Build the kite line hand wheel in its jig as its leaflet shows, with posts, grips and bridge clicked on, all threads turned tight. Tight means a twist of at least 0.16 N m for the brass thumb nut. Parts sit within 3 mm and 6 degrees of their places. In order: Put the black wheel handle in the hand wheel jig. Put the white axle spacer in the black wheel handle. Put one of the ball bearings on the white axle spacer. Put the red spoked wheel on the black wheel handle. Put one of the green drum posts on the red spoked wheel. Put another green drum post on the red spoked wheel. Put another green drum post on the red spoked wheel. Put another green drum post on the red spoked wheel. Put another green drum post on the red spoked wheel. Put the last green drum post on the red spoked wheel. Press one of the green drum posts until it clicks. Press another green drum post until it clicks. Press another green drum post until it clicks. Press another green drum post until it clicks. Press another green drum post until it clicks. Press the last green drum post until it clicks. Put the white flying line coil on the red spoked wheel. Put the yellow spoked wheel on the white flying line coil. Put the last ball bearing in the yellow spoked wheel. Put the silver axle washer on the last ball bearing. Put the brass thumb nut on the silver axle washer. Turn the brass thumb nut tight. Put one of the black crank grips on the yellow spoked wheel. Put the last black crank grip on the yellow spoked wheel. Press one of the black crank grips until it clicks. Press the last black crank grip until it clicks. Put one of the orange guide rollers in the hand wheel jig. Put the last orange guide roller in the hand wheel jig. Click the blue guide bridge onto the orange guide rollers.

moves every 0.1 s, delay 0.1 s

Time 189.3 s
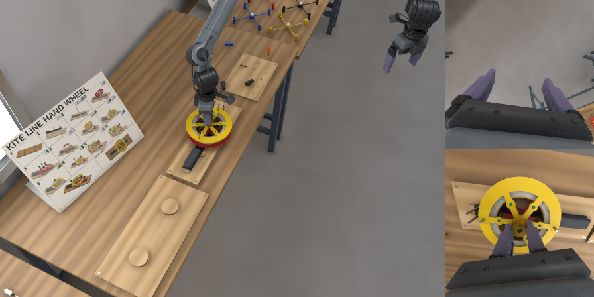C553 R487801505500600500466500406029e516689563 L650746517500600500594500534094e669704605

R500501499499555500500
R500501499499551500500e519519515
R500501500500532500500
R499501500500512501500
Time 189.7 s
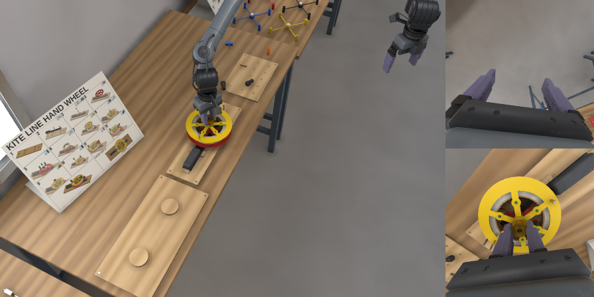C553 R487801505500600500414500449029e521695568 L650746517500600500594500534094e669704605

R499501500
hold
R499501500500500500510
hold
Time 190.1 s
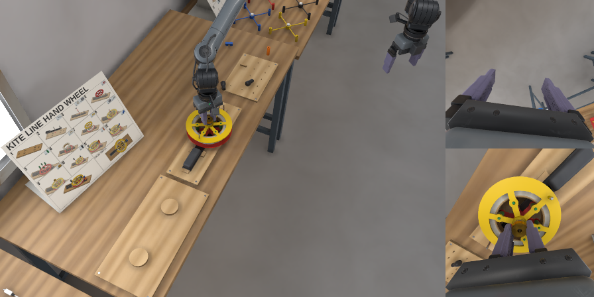C553 R487801505500600500413500451029e522695568 L650746517500600500594500534094e669704605

hold
hold
R499500499500496501500
R499500499500477500500e499500500
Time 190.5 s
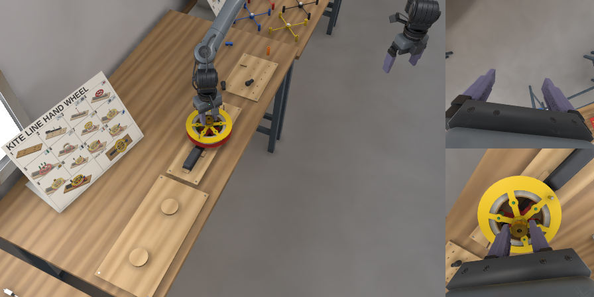C553 R487801505500600500414500449039e521695568 L650746517500600500594500534094e669704605

R500500499500456500500
R500500499500446500500
R499499499500445500500
R500499500500445500500
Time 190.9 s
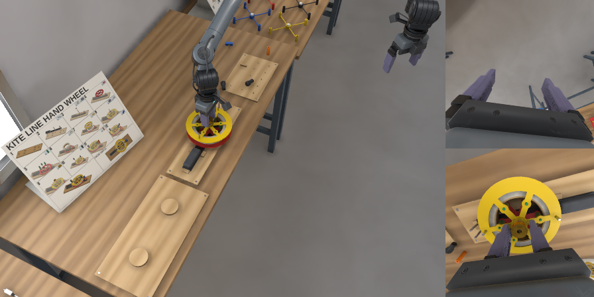C553 R487801504500600500472500404039e518692565 L650746517500600500594500534094e669704605

R501500500500445500500
R500500500500445499500
R500499499500445499500
R500499500500445500500
